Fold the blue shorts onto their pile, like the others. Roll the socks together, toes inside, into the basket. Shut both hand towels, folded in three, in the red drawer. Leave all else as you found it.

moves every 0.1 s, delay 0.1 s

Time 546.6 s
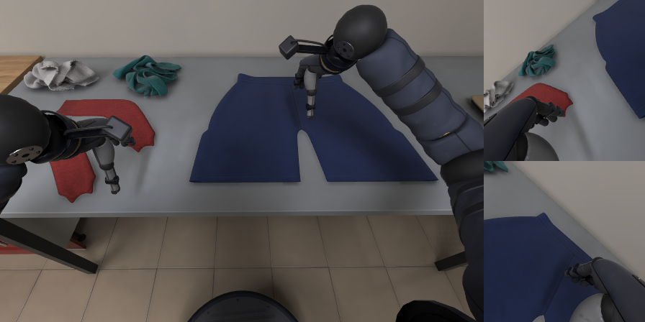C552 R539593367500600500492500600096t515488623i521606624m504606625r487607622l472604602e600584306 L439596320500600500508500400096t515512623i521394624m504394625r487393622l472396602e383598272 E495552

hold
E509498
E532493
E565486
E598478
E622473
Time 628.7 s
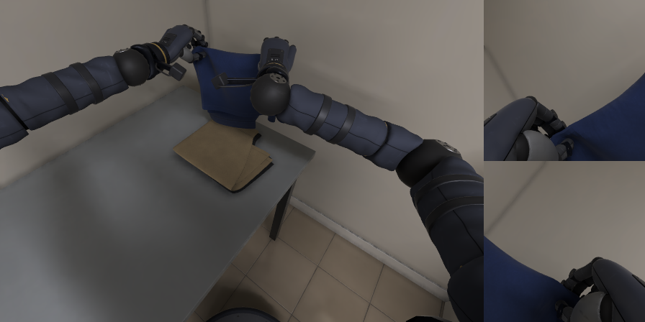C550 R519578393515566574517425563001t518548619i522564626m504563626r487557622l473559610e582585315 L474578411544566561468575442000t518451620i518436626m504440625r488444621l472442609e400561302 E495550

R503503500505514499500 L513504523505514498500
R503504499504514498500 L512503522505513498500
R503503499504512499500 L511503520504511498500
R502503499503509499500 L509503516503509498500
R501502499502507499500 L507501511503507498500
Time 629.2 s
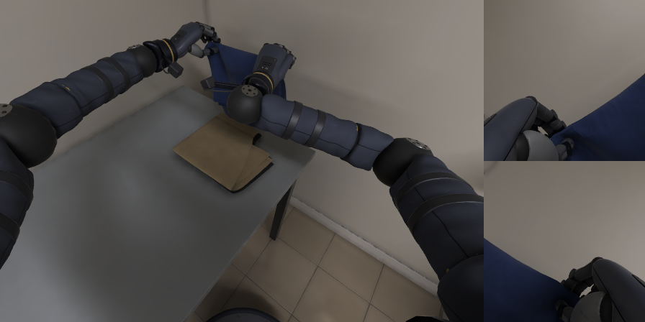C550 R521580392533559573529420552001t517548619i523564626m504563626r487557622l473559610e573587317 L481580422560560553459580456000t518451620i518436626m504440625r488444621l472442609e423564312 E495550

L503500505
R500499499501501500500
hold
hold
hold
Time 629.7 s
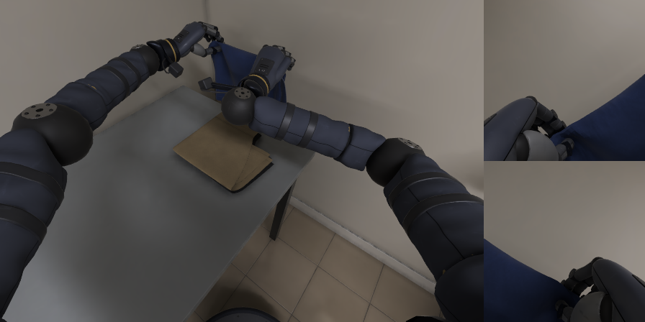C550 R521580392536558573530419550001t517548619i523564626m504563626r487557622l473559610e571587317 L482581423562558552459581459000t518451620i518436626m504440625r488444621l472442609e429565313 E495550

hold
hold
hold
hold
hold
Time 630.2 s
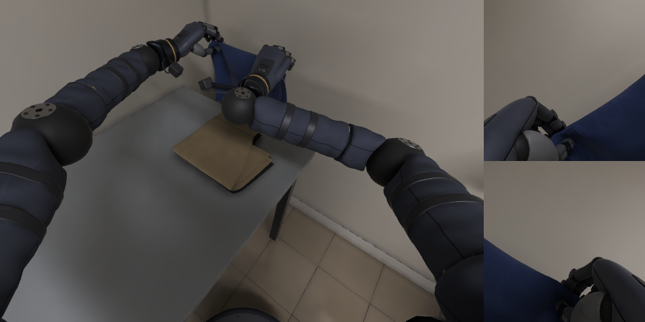C550 R521580392536558573530419550001t517548619i523564626m504563626r487557622l473559610e571587317 L482581423562558552459581459000t518451620i518436626m504440625r488444621l472442609e429565313 E495550

hold
hold
hold
hold
hold
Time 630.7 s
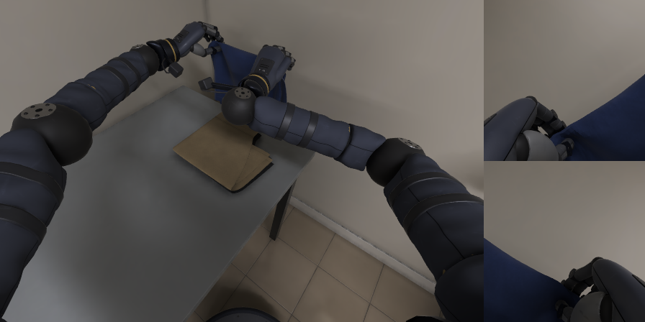C550 R521580392536558573530419550001t517548619i523564626m504563626r487557622l473559610e571587317 L482581423562558552459581459000t518451620i518436626m504440625r488444621l472442609e429565313 E495550

hold
hold
hold
hold
hold
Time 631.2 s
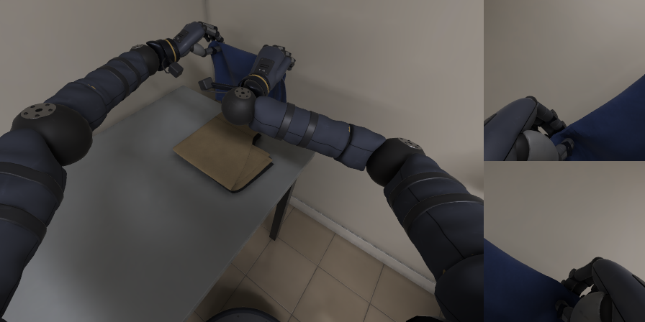C550 R521580392536558573530419550001t517548619i523564626m504563626r487557622l473559610e571587317 L482581423562558552459581459000t518451620i518436626m504440625r488444621l472442609e429565313 E495550

hold
hold
hold
hold
hold
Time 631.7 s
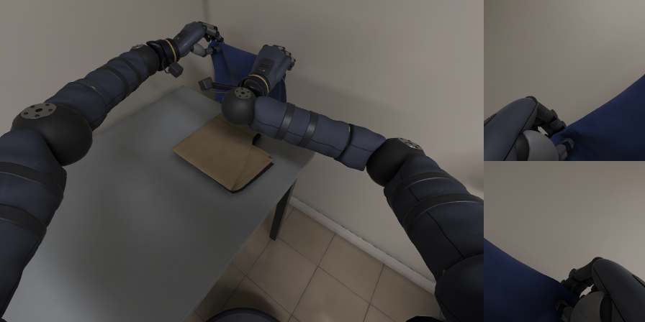C550 R521580392536558573530419550001t517548619i523564626m504563626r487557622l473559610e571587317 L482581423562558552459581459000t518451620i518436626m504440625r488444621l472442609e429565313 E495550

hold
hold
hold
hold
hold
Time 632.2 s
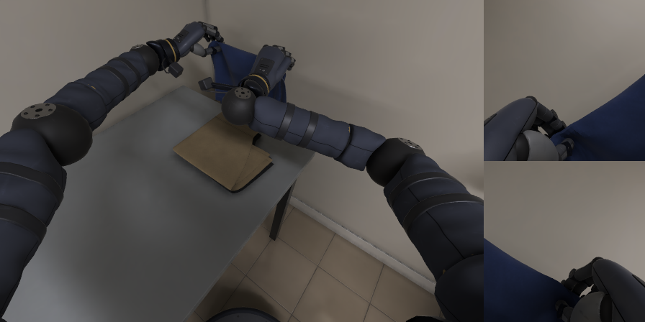C550 R521580392536558573530419550001t517548619i523564626m504563626r487557622l473559610e571587317 L482581423562558552459581459000t518451620i518436626m504440625r488444621l472442609e429565313 E495550

hold
hold
R498502496 L498502497500500501500
R495505493499500501500 L495505494499500501500
R492508491498500501500 L492507491499500501500
R491509488498500501500 L490509488498500501500
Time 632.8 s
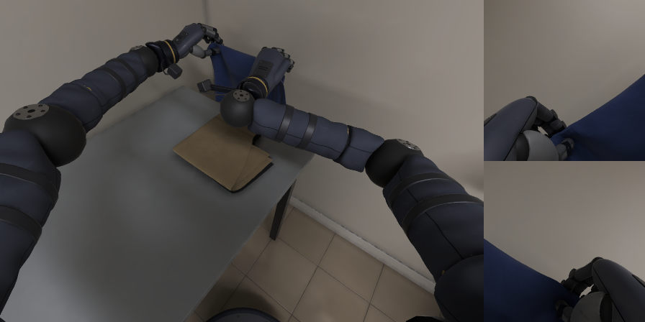C550 R520582391535560572531420551001t517548619i523564626m504563626r487557622l473559610e570588317 L481582422562560552458580458000t518451620i518436626m504440625r488444621l472442609e423565312 E495550

R490511486498500501500 L489511486498500502500
R489512485498500501500e492505499 L489512485
R488513484498501501500e492505499 L489512484499500501500
R488513485498501501500 L488512484498501501500
R489513485499500501500 L488513485498501501500
